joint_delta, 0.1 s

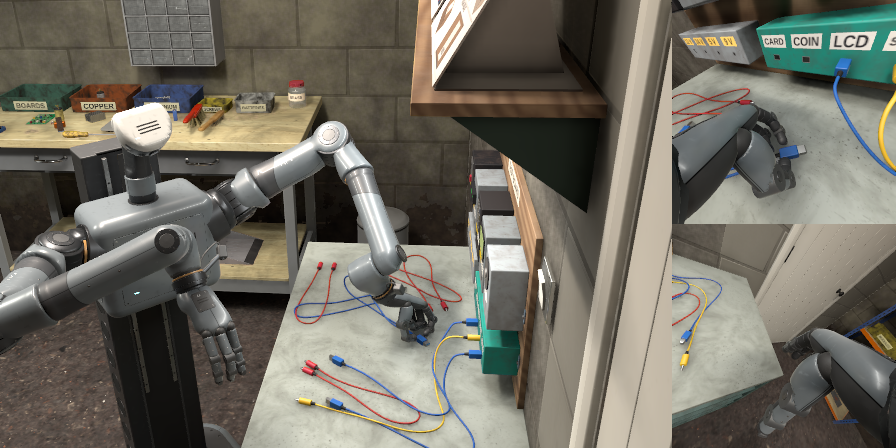R joints 79 58 -48 113 -113 95 -115, 503 -50 202, 0 0 -100, 100 0 0, 96, tips 17 -13 122, 29 106 123, 6 107 125, -18 107 121. L joints -51 128 27 104 -108 60 -32, 489 460 5, 40 -5 -91, 14 -98 11, 9, tips 17 -29 108, 26 -64 109, 6 -44 75, -13 -40 67. Torso joints 565. Base. Camera 1508 -472 1002, -74 51 -45, 58 82 -3

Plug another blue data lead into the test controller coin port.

L489510501496500491508500t500500500i500500500m500500500r500500500 B500500500
